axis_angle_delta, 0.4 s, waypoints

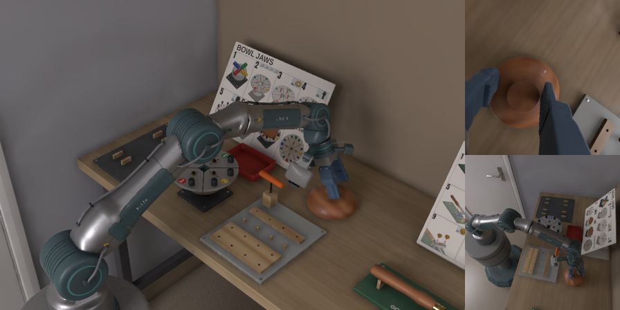R 434 -633 53, -16 -31 -94, -92 38 4, 65. Base. Camera -977 -443 1202, 81 6 -59, 6 -100 -1

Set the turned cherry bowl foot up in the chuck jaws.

position: 0.0 0.0 -0.2; rotation: -0.05 -0.49 0.87 0.1; gripper: 3.7
base: 0.1 0.0 0.0
